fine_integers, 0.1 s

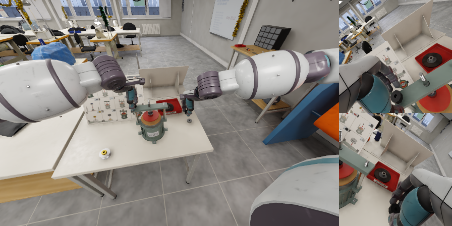R 589 -356 198, 1 1 -100, 95 -32 0, 18, tips 22 38 152, 33 76 154, 9 76 154. L 724 -94 250, 0 0 -100, -95 30 0, 42, tips 21 -26 153, 34 -89 154, 9 -89 154. Camera 211 -39 631, 65 -35 -68, -47 -88 0
58917,-35628,19820,-25469,-18359,-136,1822,2166,3767,15235,3341,7640,15450,860,7619,15412,72379,-9383,25001,18523,-25348,54,4231,2076,-2633,15263,3398,-8893,15430,852,-8915,15403

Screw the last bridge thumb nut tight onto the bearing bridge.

58953,-37902,24820,-25472,-18361,-140,349,2367,5803,14553,3148,6443,15052,822,6642,15001,72399,-9371,25005,18529,-25352,46,4364,2160,-2579,15265,3375,-9073,15429,932,-8963,15399
